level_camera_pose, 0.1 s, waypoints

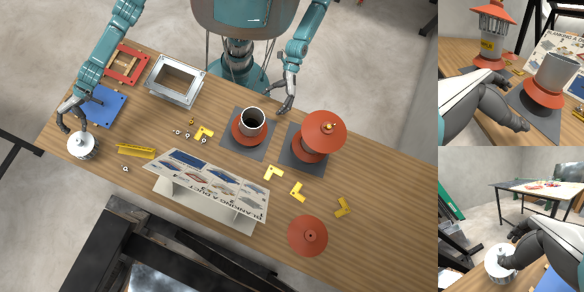R -516 1098 378, 6 74 -67, -100 1 -8, 44, tips 15 17 124, 21 76 125, 4 76 125. L 220 1174 521, -70 57 -43, -54 -4 84, 86, tips 15 4 124, 21 -97 126, 4 -97 126. Base. Camera 1251, 1 96 28, 100 -1 0
R371774345506574433400501492044t500500500i500500500m500500500 L555793380430557457446496584086t500500500i500500500m500500500 B500500500

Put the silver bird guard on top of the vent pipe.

R368775344503574433400500495044i499500501 Lt500500501i501500500 B500501500
